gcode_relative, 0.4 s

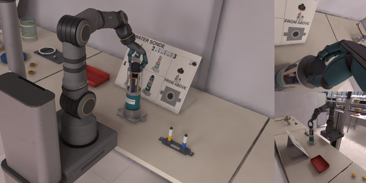R 415 3 271, -6 10 -99, 51 -85 -12, 32, tips 12 17 104, 21 60 105, 5 62 105. Base. Camera -592 -670 889, 71 46 -53, 58 -81 7

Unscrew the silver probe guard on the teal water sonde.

G91 G1 X-0.9 Y0.4 Z0.3 A0.0 B0.1 C45.7 S17.0
M100 (thumb) -1.9 -9.8 7.0
M100 (index) 0.4 4.6 2.1
M100 (middle) 0.1 4.9 3.2
